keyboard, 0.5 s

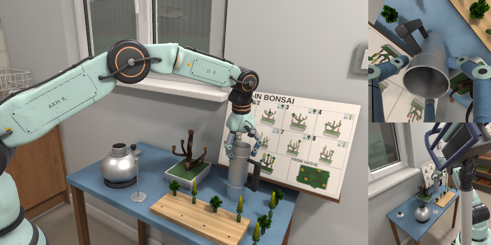R 198 372 787, 8 99 11, -94 3 35, 67, tips 0 -46 146, 34 20 147, -34 19 147. Base. Camera 560, 1 33 95, 100 -2 0

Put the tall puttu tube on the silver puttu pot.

> f1 x22 thumb 0 20 -6 index -28 -16 -13 middle 28 -15 -12
